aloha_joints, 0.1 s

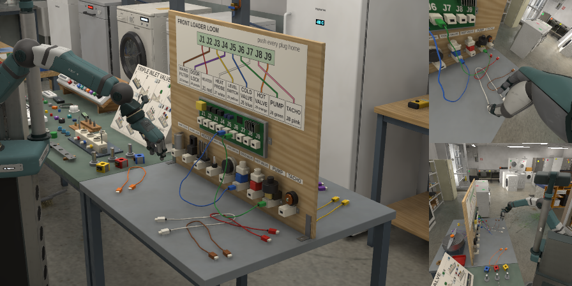R joints -70 34 81 34 31, 261 631 233, -30 8 -95, 70 70 -16, 19, tips 16 23 125, 15 70 126, 6 44 74. Torso joints 668. Base. Camera 2333 711 995, -94 5 -33, 6 100 -1
[-1.217, 0.596, 1.412, 0.590, 0.544, 0.20, 0.016, 0.023, 0.125, 0.015, 0.070, 0.126, 0.006, 0.044, 0.074, 0.668, 0.000, 0.000, 0.000]

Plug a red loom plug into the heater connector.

[-1.213, 0.601, 1.400, 0.617, 0.524, 0.19, 0.015, 0.023, 0.125, 0.015, 0.070, 0.126, 0.006, 0.043, 0.074, 0.668, 0.000, 0.000, 0.000]
